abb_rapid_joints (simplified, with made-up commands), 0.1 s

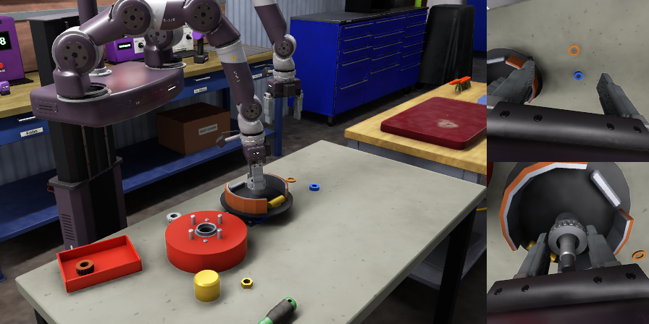R joints -33 60 16 85 1 14 -1, 431 50 94, 7 5 -100, -55 84 0, 54. L joints 13 25 36 91 0 27 -55, 432 276 220, 0 0 -100, 67 75 0, 94. Torso joints 908. Base. Camera 869 -1058 668, -36 84 -40, 92 39 -1
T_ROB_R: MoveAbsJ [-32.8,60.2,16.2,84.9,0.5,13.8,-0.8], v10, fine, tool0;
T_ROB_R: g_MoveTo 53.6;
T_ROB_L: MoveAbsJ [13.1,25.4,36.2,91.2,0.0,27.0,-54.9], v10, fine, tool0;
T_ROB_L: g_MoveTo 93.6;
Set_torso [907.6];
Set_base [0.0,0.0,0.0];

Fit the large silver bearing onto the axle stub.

T_ROB_R: MoveAbsJ [-32.7,62.2,16.4,83.4,0.6,13.1,-1.0], v80, fine, tool0;
T_ROB_R: g_MoveTo 43.5;
T_ROB_L: MoveAbsJ [13.1,25.5,36.1,91.1,0.0,27.1,-54.9], v10, fine, tool0;
Set_base [0.1,0.0,0.0];
